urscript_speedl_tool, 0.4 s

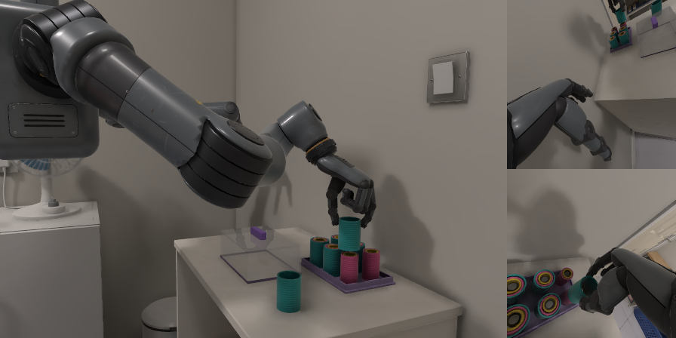R 198 182 770, 0 100 0, 90 0 -44, 24, tips 16 16 123, 26 69 125, 6 44 63, -13 42 57. L -5 169 1294, -1 100 0, -86 -1 51, 96, tips 17 13 122, 29 -106 123, 6 -107 125, -18 -107 121. Camera 319, 0 10 99, 100 -1 0

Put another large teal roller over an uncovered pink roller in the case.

speedl(in_tool([0.002, 0.002, 0.027, 0.00, 0.00, 0.00]), a=5) # right
rq_move(230) # right
set_thumb([0.000, 0.000, 0.000]) # right
set_index([0.000, 0.000, 0.000]) # right
set_middle([0.000, 0.000, 0.000]) # right
set_ring([0.000, 0.000, 0.000]) # right
speedl(in_tool([0.000, 0.000, 0.000, 0.00, 0.00, 0.00]), a=5) # left
rq_move(0) # left
set_thumb([0.000, 0.000, 0.000]) # left
set_index([0.000, 0.000, 0.000]) # left
set_middle([0.000, 0.000, 0.000]) # left
set_ring([0.000, 0.000, 0.000]) # left
